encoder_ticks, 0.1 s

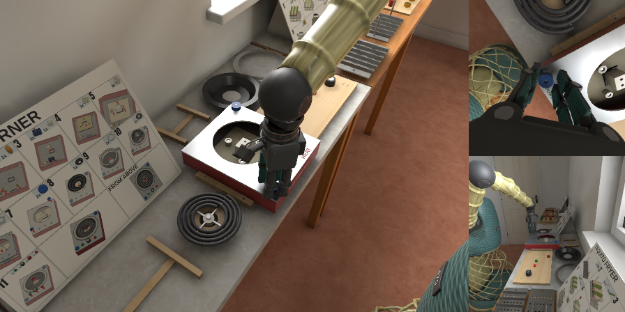R joints 134 29 56 127 -63 -62 35, 537 -32 81, 0 0 -100, 70 -72 0, 32. Torso joints 465. Camera 355 396 664, 37 -57 -74, -83 -56 1
3569,2380,2680,3490,1335,1337,2444,32,465

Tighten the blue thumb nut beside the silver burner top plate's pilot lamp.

3529,2402,2724,3490,1307,1298,2160,32,465
